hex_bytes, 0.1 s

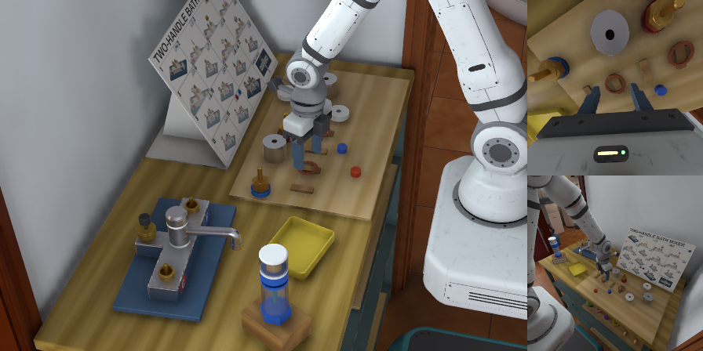R 51 1177 1425, 0 100 0, 60 0 80, 56. Camera 1230, -2 65 76, 100 3 0

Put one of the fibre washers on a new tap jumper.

8008008558008008007E5
